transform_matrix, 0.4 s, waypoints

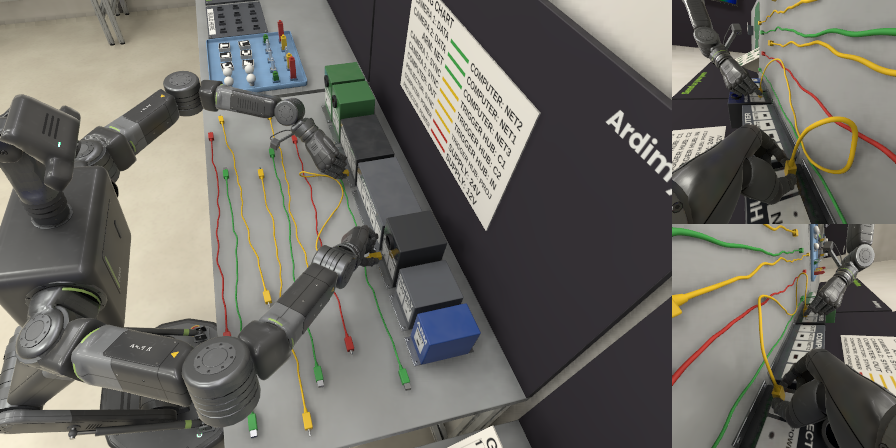R 659 -74 931, 70 0 -71, 0 100 0, 3, tips 16 34 124, 16 59 125, 6 45 63, -11 43 56, -22 42 51. L 659 227 928, 71 -3 -70, 5 100 0, 3, tips 16 -34 124, 17 -59 125, 7 -45 62, -10 -43 56, -22 -42 51. Base. Camera 430 -624 1777, 15 61 -78, 97 -24 0
right matrix: -0.713 -0.002 0.701 0.659 -0.003 1.000 -0.001 -0.074 -0.701 -0.003 -0.713 0.931; gripper: 0.003; thumb: 0.016 0.034 0.124; index: 0.016 0.059 0.125; middle: 0.006 0.045 0.063; ring: -0.011 0.043 0.056; little: -0.022 0.042 0.051
left matrix: -0.703 0.052 0.710 0.659 0.039 0.999 -0.034 0.227 -0.710 0.004 -0.704 0.928; gripper: 0.003; thumb: 0.016 -0.034 0.124; index: 0.017 -0.059 0.125; middle: 0.007 -0.045 0.062; ring: -0.010 -0.043 0.056; little: -0.022 -0.042 0.051
base: 0.000 0.000 0.000

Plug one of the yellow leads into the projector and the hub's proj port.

right matrix: -0.713 -0.001 0.701 0.661 -0.002 1.000 -0.001 -0.075 -0.701 -0.002 -0.713 0.930; gripper: 0.000; thumb: 0.018 0.051 0.118; index: 0.018 0.044 0.119; ring: -0.010 0.042 0.056; little: -0.021 0.041 0.052
left matrix: -0.701 0.050 0.712 0.664 0.037 0.999 -0.033 0.229 -0.713 0.003 -0.702 0.931; gripper: 0.000; thumb: 0.016 -0.050 0.119; index: 0.019 -0.043 0.119; middle: 0.006 -0.045 0.063; little: -0.021 -0.041 0.051
base: 0.000 0.000 -0.001
